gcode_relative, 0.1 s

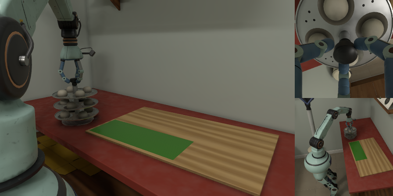R 416 493 194, 0 0 -100, -82 -57 0, 34, tips 0 -25 145, 23 13 145, -21 12 145. Base. Camera -78 -383 362, 72 64 -26, 66 -75 -1

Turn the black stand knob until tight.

G91 G1 X0.0 Y0.0 Z0.0 A0.0 B0.0 C0.0 S16.0
M100 (thumb) 0.0 2.0 0.4
M100 (index) -2.2 -1.7 -0.2
M100 (middle) 1.9 -1.1 -0.2
